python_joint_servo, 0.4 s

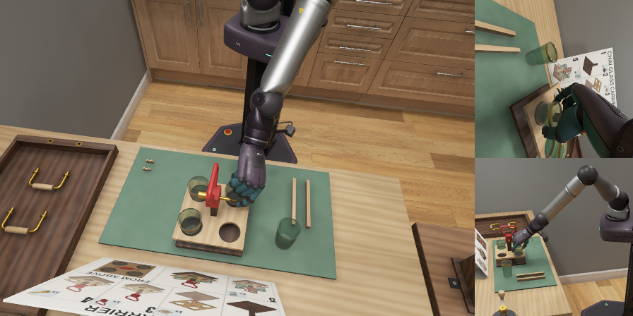R joints -54 55 -36 99 -32 -12 20, 609 218 96, 35 -38 -85, 71 71 -2, 33, tips 15 13 125, 15 78 126, 6 45 63, -10 42 56, -22 41 51. Torso joints 726. Camera 955 375 734, -55 -26 -79, -48 88 5
arm.servo_j([-0.944, 0.960, -0.637, 1.723, -0.554, -0.208, 0.352])
arm.gripper.move(0.033)
arm.move_thumb(0.015, 0.013, 0.125)
arm.move_index(0.015, 0.078, 0.126)
arm.move_middle(0.006, 0.045, 0.063)
arm.move_ring(-0.010, 0.042, 0.056)
arm.move_little(-0.022, 0.041, 0.051)
torso.move(0.726)

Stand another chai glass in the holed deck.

arm.servo_j([-0.946, 0.967, -0.639, 1.722, -0.550, -0.211, 0.352])
arm.gripper.move(0.045)
arm.move_thumb(0.015, 0.006, 0.124)
arm.move_index(0.015, 0.088, 0.126)
arm.move_middle(0.006, 0.043, 0.070)
arm.move_ring(-0.010, 0.040, 0.060)
arm.move_little(-0.022, 0.040, 0.054)
